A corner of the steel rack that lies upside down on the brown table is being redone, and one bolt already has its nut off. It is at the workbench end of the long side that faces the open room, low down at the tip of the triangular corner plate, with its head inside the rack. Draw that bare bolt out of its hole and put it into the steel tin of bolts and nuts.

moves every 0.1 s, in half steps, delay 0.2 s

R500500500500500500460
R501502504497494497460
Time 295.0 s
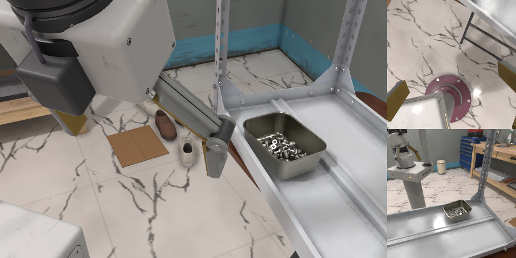C535 R487555320513592538592503462144

R502504508494482494460
R505508515486466488500
R507510523480448481460
R510512533473430473460
R514514540469412466460
R516514547467400460460
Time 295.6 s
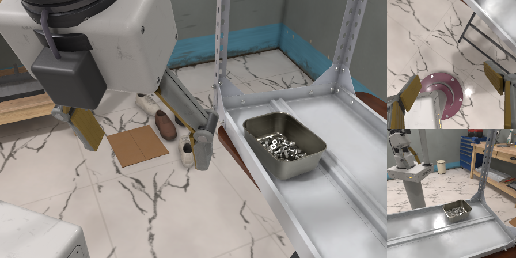C535 R488556322513593534597496476104

R518514551466394456460
R519512555468392456460
R519510557468392456460
R520508559470390455460
R521506561470390455475
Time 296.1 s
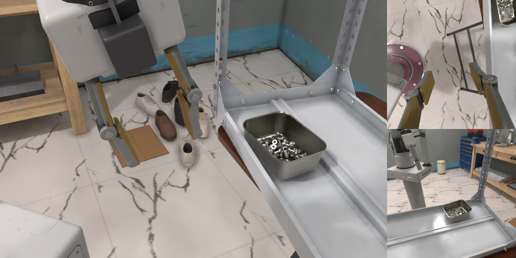C535 R491559331519595522587473541060

R521506563471390454500
R520506565471390454500
R520508567471390454500
R521510569472388456500
R522512571473388458500
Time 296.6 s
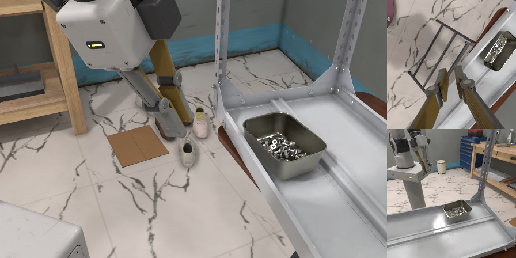C535 R495560342532592522525469592013

R522516571473388460500
R518518568476394461500
R517520562479402465500
R516520558480412468500
R515520550484426474500
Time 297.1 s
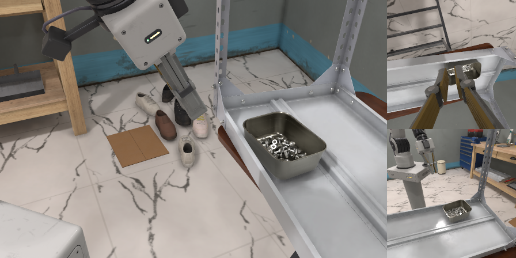C535 R499563356538587532448491585013

R512518540487440477500
R510516533490450480500
R509514529492456481500
R509514529492458481500
R511520536491448478500
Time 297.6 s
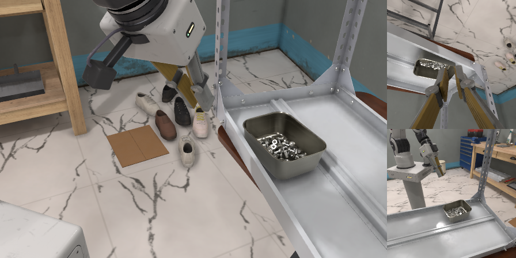C535 R502567365535585541414512549013

R516530552487426471500
R520544565485406465500
R523552575484392461500
R521556577486386460500
R521558577490384459500
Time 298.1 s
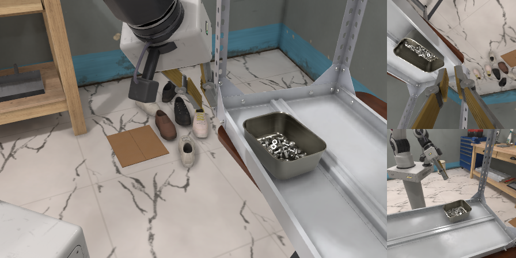C535 R504571374530583548405529510013

R519558576492384461500
R518556574496384459500
R518554574498384459500
R520550571500386458500
R520544565500392460500
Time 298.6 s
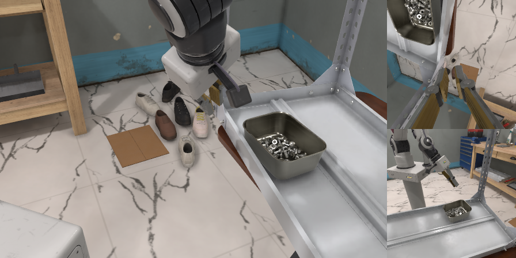C535 R508583389511581557437550441013

R517536557501402462500
R514528546501420468500
R510520534501440475500
R505512524501462483500
R504506513501480491500
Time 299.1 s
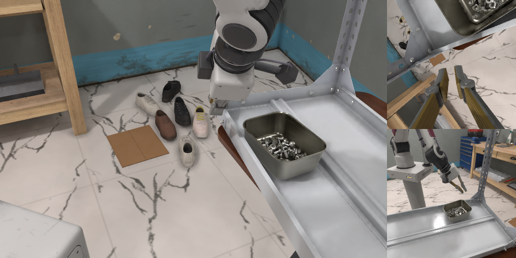C535 R512591401490581557504558419013

R502502506
hold
hold
R497510505
R495522512
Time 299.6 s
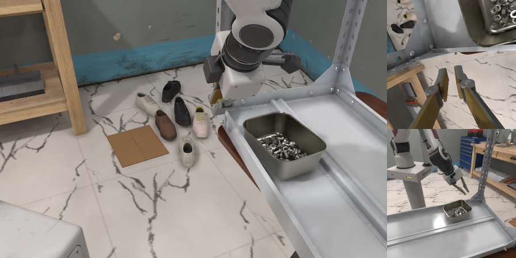C535 R513593404486582556522557421013

R491544526499500502500
R488560537499500504500
R489566539
R490560535499500504500
R498540528
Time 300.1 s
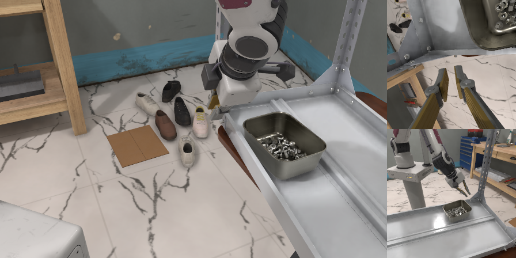C535 R512599408485582555521557421013

R506522519
R510508512
R511502507
hold
hold
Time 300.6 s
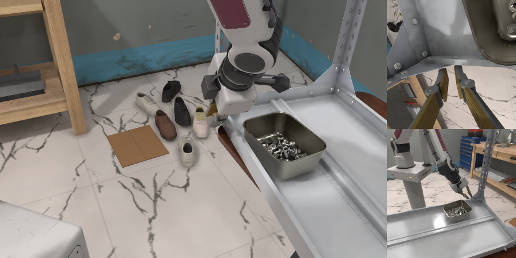C535 R512606413484582555521557421013

R502500499
hold
hold
hold
hold
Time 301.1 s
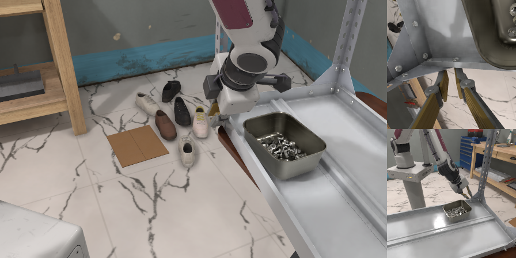C535 R512606413484582555521557421013

hold
hold
R494496494
R490488488498500499500
R493470477491500497500
R503454470484500495500
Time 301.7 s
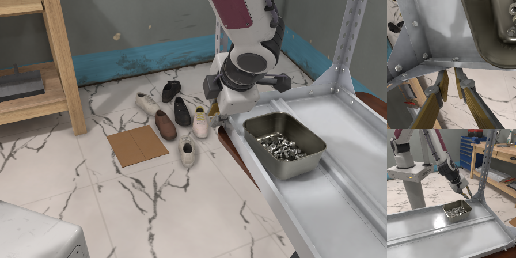C535 R512605413484582555521557421013

R520444469477498494500
R536448474472498498500
R555462487470498503500
R570478502469498507500
R569502513468498512500
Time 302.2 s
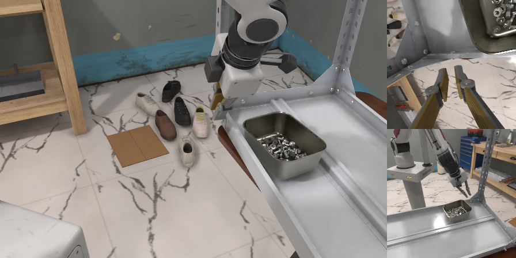C535 R514597408486588545522547415013

R556520520467498514500
R530540524467498516500
R507554529467496516500
R491558526474496516500
R484552522479498515500
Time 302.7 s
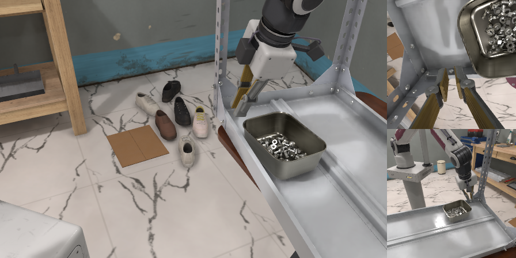C535 R525598411477594525521530407013

R485538513487498512500
R486526508493500511500
hold
R494508502499500504500
hold
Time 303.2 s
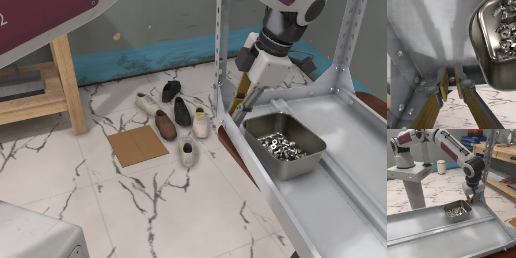C535 R522607414468594513520520404013

hold
hold
hold
R498500501500500500494
hold
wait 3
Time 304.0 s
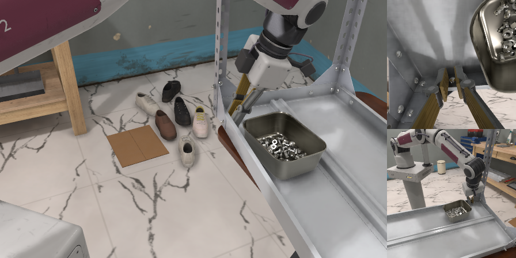C535 R522607414467594513520520404013

R498500501
hold
R502500501501500498500
R505498503503500497500
R511496503506500492500
R518496503510502491500
R524494503513502488500
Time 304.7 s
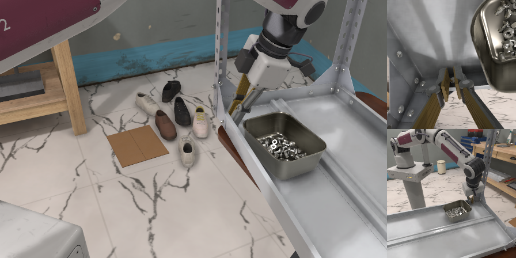C535 R522607414468594513520520404010

R526492503516504485500
R523492501515502487500
R517492501511502488500
R511496501
hold
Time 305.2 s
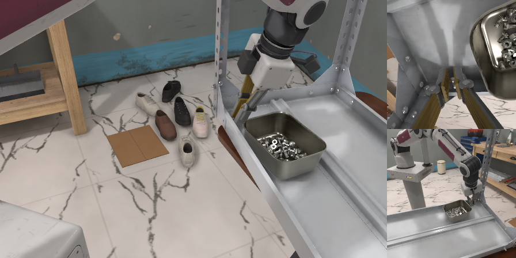C535 R526606415475595521520527406010

hold
hold
R500490500505500494500
R502478499509498487500
R504454499515496474500
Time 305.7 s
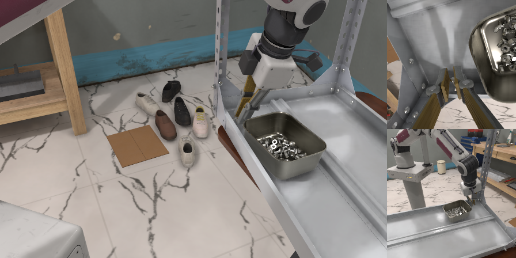C535 R527606415478595524521528406010

R507436496520492463500
R512422486521492452500
R519418473522490443500
R527430452517492438500
R536446435513494433500
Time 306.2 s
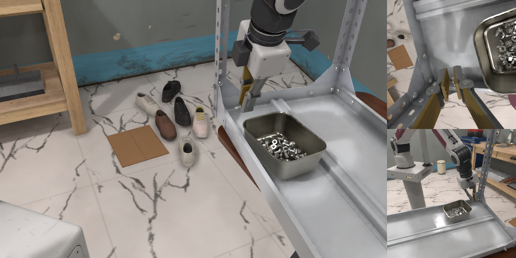C535 R529596414496594534530534411010

R546472417504496432500
R550490410500496431500
R549504408492494433500
R547510413489494436500
R539512423487496445500
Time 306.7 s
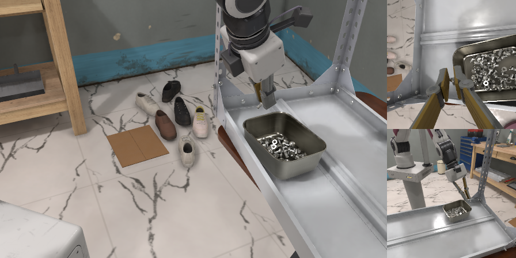C535 R537588401535584541547522415010

R531512436487498458500
R518506463492500473500
hold
R504504493
hold
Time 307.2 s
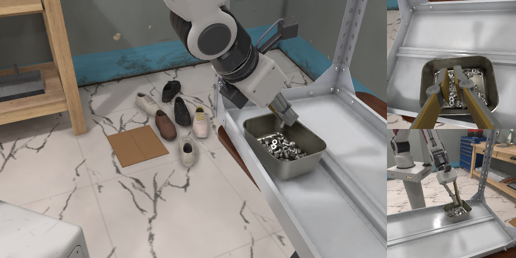C535 R543589389558572538553501415010

hold
hold
R500506500
R501514502
R501528502
R501540504
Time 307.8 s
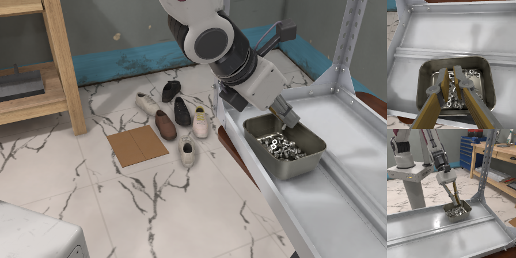C535 R543590388559572537553500415010

R499550504
R499552502
R499544502
R498534501
R500522500
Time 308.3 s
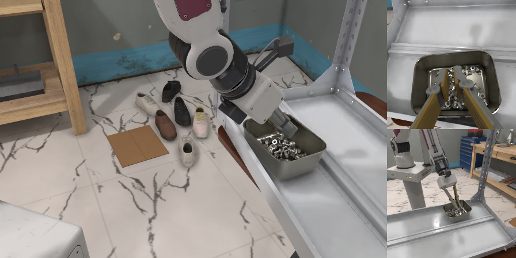C535 R543597389559572537553500415010

R500510500
hold
hold
R500500500500500500516
hold
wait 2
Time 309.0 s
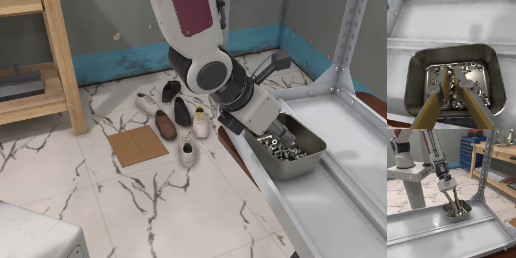C535 R543601389559572537553500415010

hold
hold
R500498500
R498488499
R493472496501498498500
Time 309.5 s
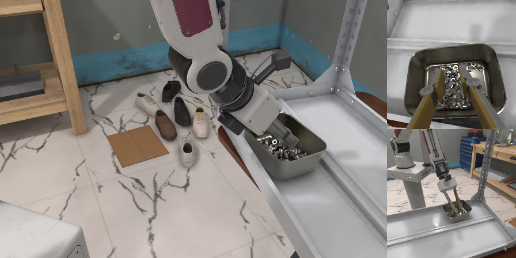C535 R543601389559572537553500415026

R483444491
R472418483505498494540
R459398475505498496540
R446388466505498496540
R438388462505496496540
